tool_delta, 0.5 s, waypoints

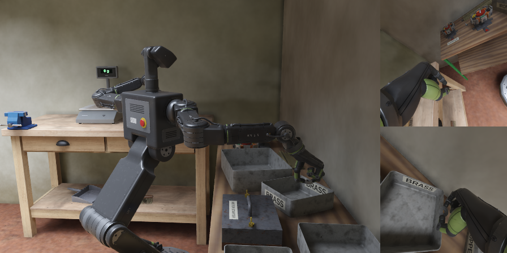R 411 456 1116, -1 100 0, 100 1 6, 13, tips 17 27 107, 18 65 108, 7 45 63, -10 43 56, -22 42 50. L -158 339 2028, 1 100 0, -98 1 -21, 0, tips 15 -36 124, 16 -58 125, 6 -43 75, -10 -40 66, -21 -39 59. Base. Camera 562, 0 21 98, 100 2 0

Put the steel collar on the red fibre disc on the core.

R693474459500500470487t500504498i501493498m500500500r500499500l500500500 L500500500t500500500i500499501m499500500r500500501l500500500 B500500500
